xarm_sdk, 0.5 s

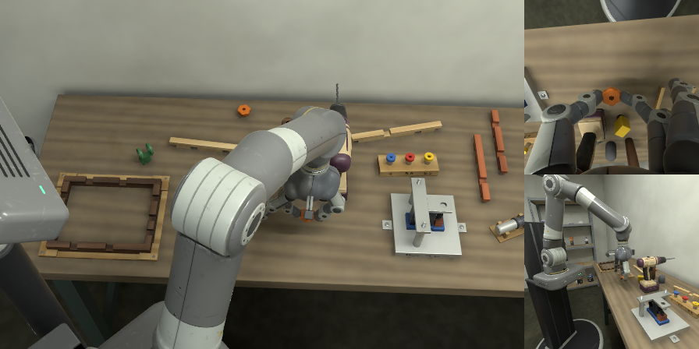R 487 138 90, -1 2 -100, -62 79 2, 26, tips 0 -26 175, 30 101 174, 0 23 178, -30 101 174. Base. Camera -69 -349 1282, 38 43 -82, 74 -67 -1
arm.set_servo_cartesian([486.9, 138.0, 90.0, 179.1, 0.2, -141.8])
arm.set_gripper_position(144)
arm.move_thumb(0.0, -26.1, 175.2)
arm.move_index(30.3, 101.1, 173.8)
arm.move_middle(0.0, 23.1, 177.8)
arm.move_ring(-30.3, 101.1, 173.8)
base.move(0.0, 0.0, 0.0)

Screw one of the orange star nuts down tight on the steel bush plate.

arm.set_servo_cartesian([502.1, 131.2, 212.5, 178.9, -0.2, -141.7])
arm.set_gripper_position(61)
arm.move_thumb(0.0, -3.6, 166.7)
arm.move_index(30.3, 96.0, 176.1)
arm.move_middle(0.0, -11.7, 162.0)
arm.move_ring(-30.3, 96.0, 176.1)
base.move(0.3, 0.0, 0.0)
